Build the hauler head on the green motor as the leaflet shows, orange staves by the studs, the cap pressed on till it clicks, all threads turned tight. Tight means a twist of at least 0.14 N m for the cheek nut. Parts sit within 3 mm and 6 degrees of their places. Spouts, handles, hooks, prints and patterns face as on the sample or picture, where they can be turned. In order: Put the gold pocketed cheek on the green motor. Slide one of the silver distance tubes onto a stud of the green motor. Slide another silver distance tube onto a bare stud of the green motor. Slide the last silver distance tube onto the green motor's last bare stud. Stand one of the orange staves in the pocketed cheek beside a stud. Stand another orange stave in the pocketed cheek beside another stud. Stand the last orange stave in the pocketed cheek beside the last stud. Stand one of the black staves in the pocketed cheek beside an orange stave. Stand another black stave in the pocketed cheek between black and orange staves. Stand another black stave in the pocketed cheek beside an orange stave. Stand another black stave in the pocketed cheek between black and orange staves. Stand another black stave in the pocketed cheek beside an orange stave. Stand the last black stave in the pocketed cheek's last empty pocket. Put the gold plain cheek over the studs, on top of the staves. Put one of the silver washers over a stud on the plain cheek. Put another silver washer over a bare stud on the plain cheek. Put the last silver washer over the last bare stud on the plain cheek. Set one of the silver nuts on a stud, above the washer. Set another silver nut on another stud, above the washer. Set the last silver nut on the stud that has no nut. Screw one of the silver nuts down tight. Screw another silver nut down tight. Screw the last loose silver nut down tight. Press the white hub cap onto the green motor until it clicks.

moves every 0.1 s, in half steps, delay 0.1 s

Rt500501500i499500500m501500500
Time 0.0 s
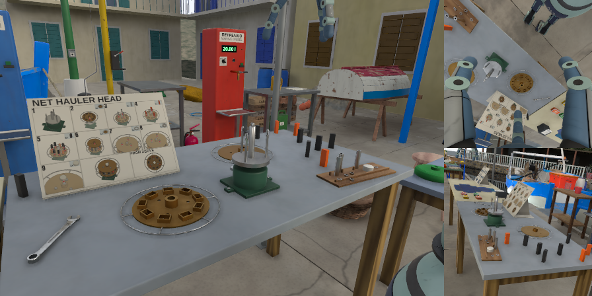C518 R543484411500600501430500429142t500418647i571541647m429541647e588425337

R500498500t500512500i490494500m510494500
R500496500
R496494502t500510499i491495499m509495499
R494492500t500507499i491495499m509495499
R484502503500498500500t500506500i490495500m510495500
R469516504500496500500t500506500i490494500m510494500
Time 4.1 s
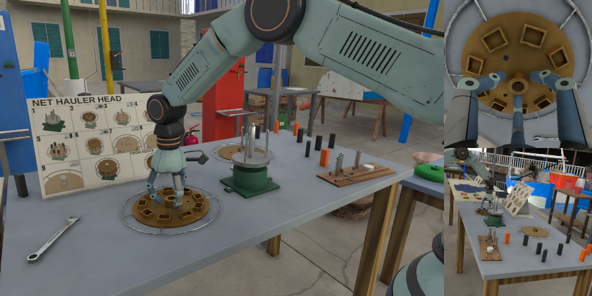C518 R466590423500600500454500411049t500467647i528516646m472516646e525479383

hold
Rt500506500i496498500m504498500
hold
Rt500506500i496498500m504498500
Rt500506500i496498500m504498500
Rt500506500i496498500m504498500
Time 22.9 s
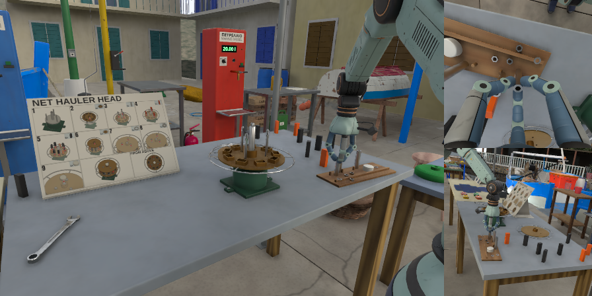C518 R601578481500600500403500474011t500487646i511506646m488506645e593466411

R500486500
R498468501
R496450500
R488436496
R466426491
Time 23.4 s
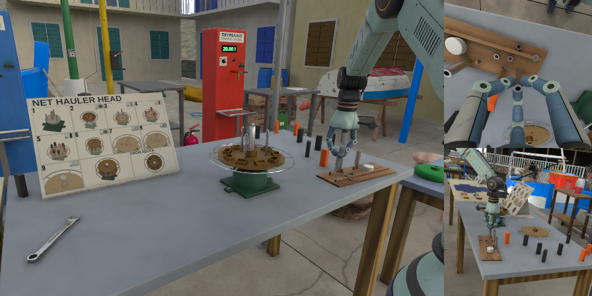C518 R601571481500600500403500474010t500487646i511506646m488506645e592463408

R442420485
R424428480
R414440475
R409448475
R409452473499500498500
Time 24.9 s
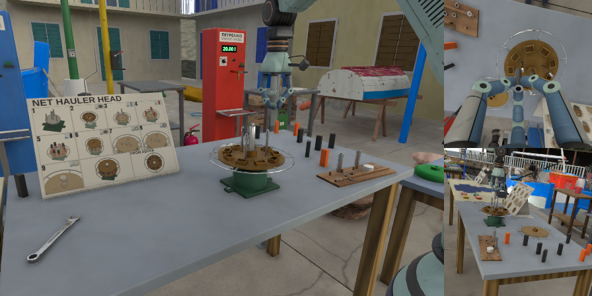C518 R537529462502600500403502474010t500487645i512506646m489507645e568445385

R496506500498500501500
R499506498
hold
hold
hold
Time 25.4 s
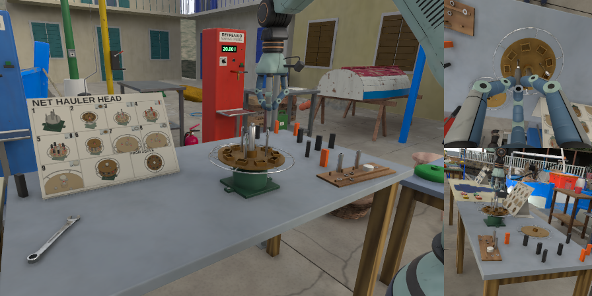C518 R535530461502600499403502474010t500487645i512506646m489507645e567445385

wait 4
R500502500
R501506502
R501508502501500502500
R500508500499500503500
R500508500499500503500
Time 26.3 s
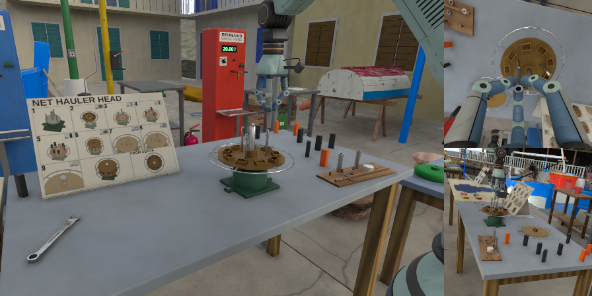C518 R535532462501600499403501474010t500487645i512506646m489507645e567445385

R500510500
R500510500
R500510500
R500508500
R500504500
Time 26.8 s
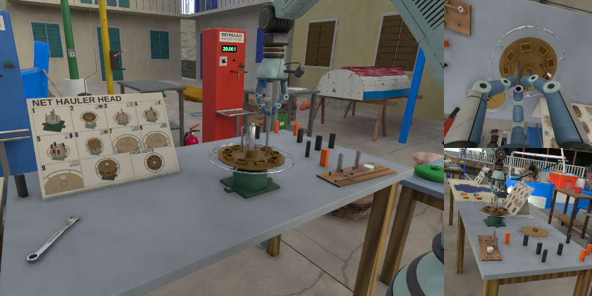C518 R535534461500600499403500474010t500487645i512506646m489507645e567446386

hold
hold
R500514500
R500528500
R500540500
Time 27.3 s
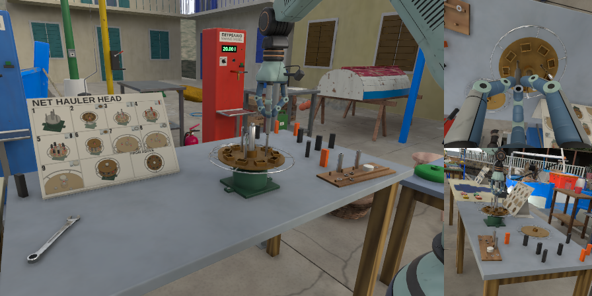C518 R535537461500600499403500474010t500487645i512506646m489507645e567446387

R500548500
R500550500
R500550500i487494493m511494494
R500544500
R502532499
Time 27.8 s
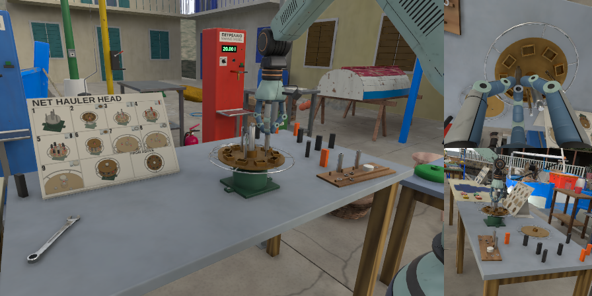C518 R535550462500600499403500474010t500487645i511507646m489507645e565450390

R500522500
R500514500t500506497i491495495m508495496
Rt500502499i497498499m503498499
Rt500499500i501500500m499501500
Rt500497500i503502500m497502500
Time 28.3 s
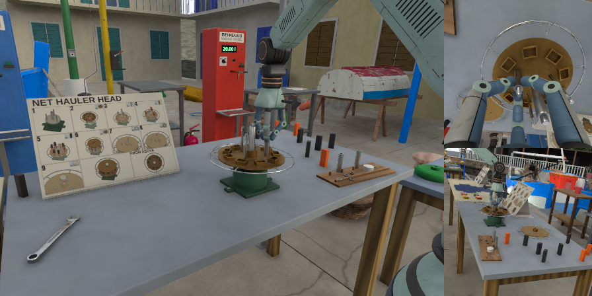C518 R535555462500600499403500474012t500487645i512507646m488507646e564452392

Rt500495500i504502500m496502500
Rm497502500
Ri503502500
Rt500498500i502501500m498501500
Rt500498501i502501500
Rt500498501
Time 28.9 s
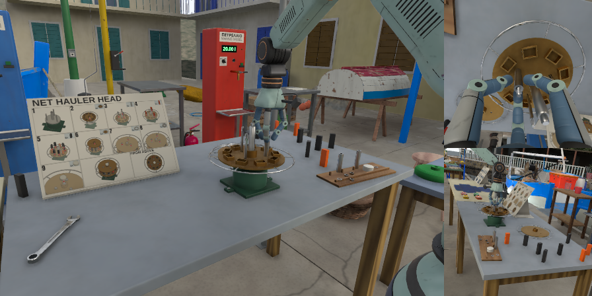C518 R535555462500600499403500474023t500481646i517510646m483510646e564452392

Rm499501501
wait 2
R500486500
R500472500t500498500i501501500m499500500
R500464500
R502462499t500499500
R505470502
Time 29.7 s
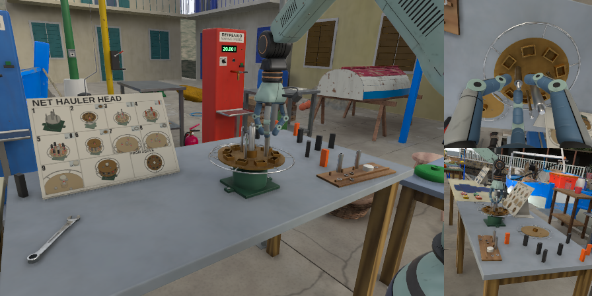C518 R535549462500600499403500474027t500478646i518511646m482511647e565450390

R513482505
R531492513
R552498521i500499500m501499499
R575510529t500501500m501500500
R593520535
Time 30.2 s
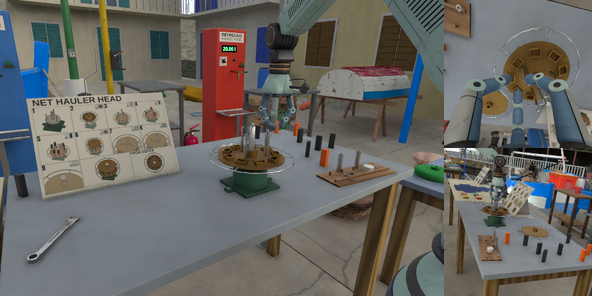C518 R542545464500600499403500475028t500478646i519511646m481511647e568448390

R600526536
R600528536502500499500
R598528537
R601528538
R600530536
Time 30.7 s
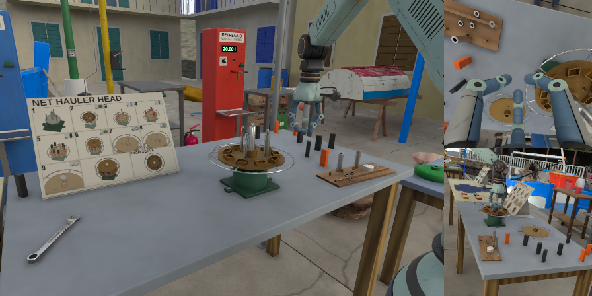C518 R569552475500600499403500474026t500479646i519510646m482511647e578452398

R601530538t500499500i500501500m499500500
R601528538502500499500
R595530536
R587534531
R569536525
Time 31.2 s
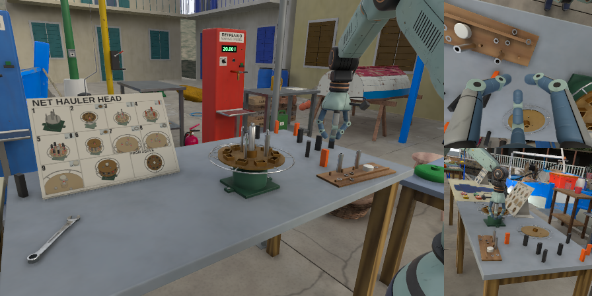C518 R596560485500600500403500474028t500478646i519511646m481511647e590461407

R539526516
R516514506
R503506501
R500504500
R500502500
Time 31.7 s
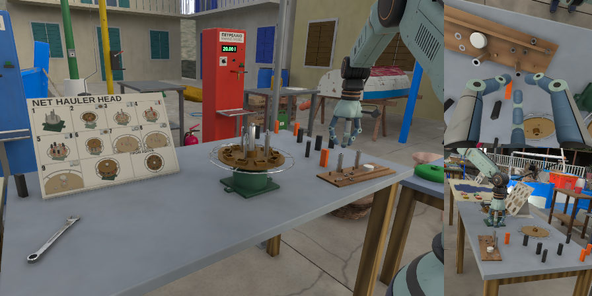C518 R606566489500600500403500474028t500478646i519511646m481511647e596467412

R500502500
hold
hold
hold
R500508500
R500518500
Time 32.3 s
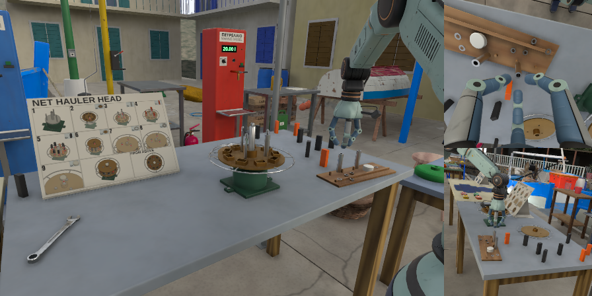C518 R606566489500600500403500474028t500478646i519511646m481511647e596467412

R500534500
R499546498
R499540498
R500528500
R500518500
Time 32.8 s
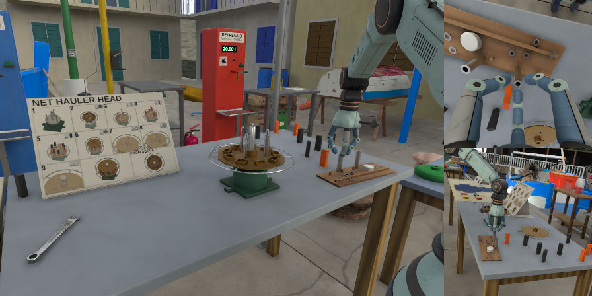C518 R606575489500600500403500474028t500478646i519511646m481511647e596471414

R500510500
R500506500
hold
hold
Rt500506500i496497500m505497499
Rt500510500i492495500
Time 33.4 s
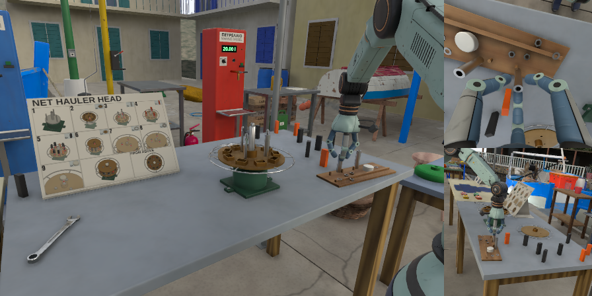C518 R606578489500600500403500474028t500478646i519511646m481511647e596473415

Rt500505500i494496500m505497500
Rt500505500m504498500
Ri497498500m504498500
Rt500502499i497498499m502499499
Rt500505497i492495496m507496496
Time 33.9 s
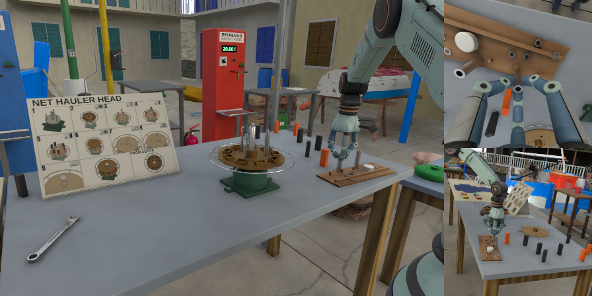C518 R606578489500600500403500474013t500486647i513507647m487508647e596473415

Rt500509495i487493492m512493493
Rt500510495i487493492m512493493
Rm512493493
hold
hold
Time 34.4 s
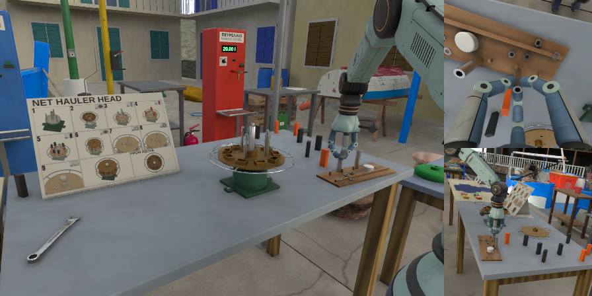C518 R606578489500600500403500474010t500487646i511506646m487507646e596473415

R500486500
R500472500
R498468501
R493470499
R474464494
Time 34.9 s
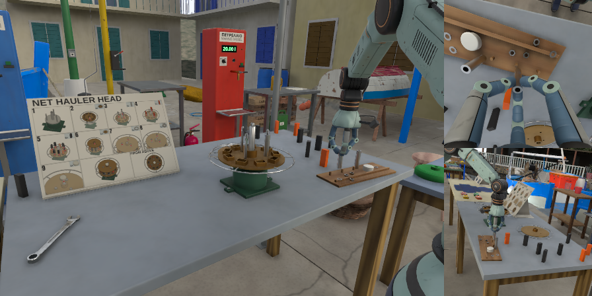C518 R606573489500600500403500474010t500487646i511506646m487507646e596470414

R450454490
R427450487
R411450483
R405454481
R403454480
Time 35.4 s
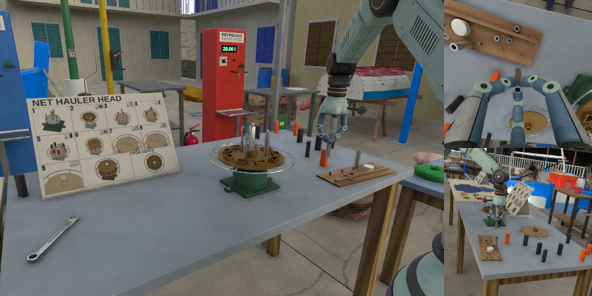C518 R591561486500600500403500474010t500487646i511506646m487507646e588462408

R403454480498500501500
R401454481
R399454482
R401454481
R403456480
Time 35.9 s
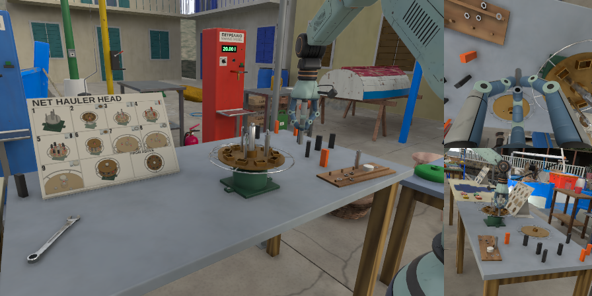C518 R563548480500600500403500475010t500487646i511506646m487507646e576456400

R401454481499500503500
R403456480
R401456481
R401456481
R403460480
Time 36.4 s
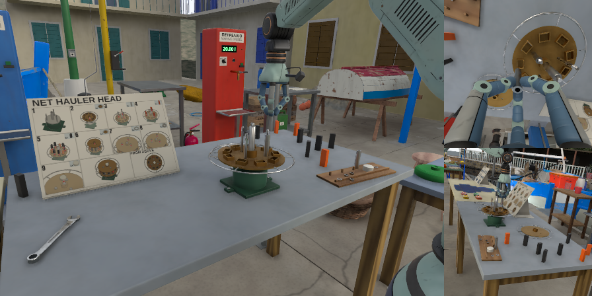C518 R537536474500600500403500475010t500487646i511506646m487507646e566454396

R419474484
R439486489
R465496495
R486504497
R496506500
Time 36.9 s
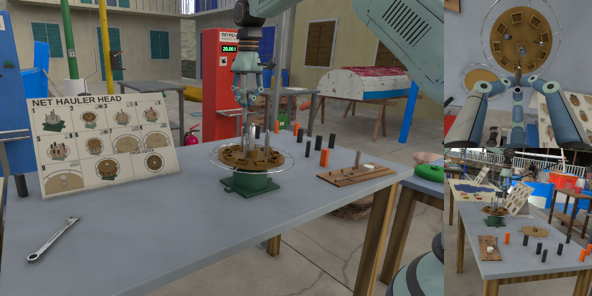C518 R517530470500600499403499475010t500487646i511506646m487507646e558458395

R500504500
R500502500i489495494
hold
hold
hold
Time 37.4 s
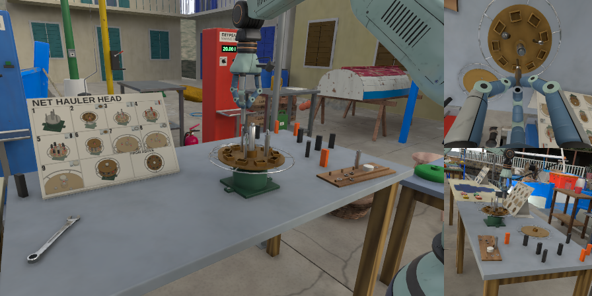C518 R516531470499600499403499475010t500488646i510506646m487507646e558458395

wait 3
R500502500
R502504499502500499500
R501506497504500498500
R499506498506500500500
R499508498
R499510498
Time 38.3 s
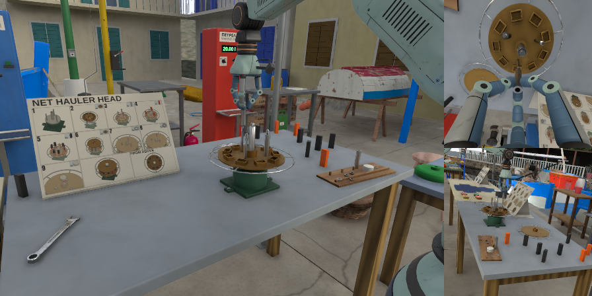C518 R517532470500600502403500475010t500488646i510506646m487507646e558457394

R500512500
R500510500
R500506500
R500504500
Ri489494494m513493492
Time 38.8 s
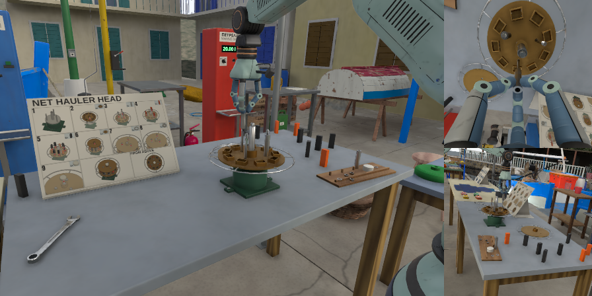C518 R517535470500600502403500475010t500488646i510506646m487507646e558457394

hold
hold
R500512500
R500528500
R500540500
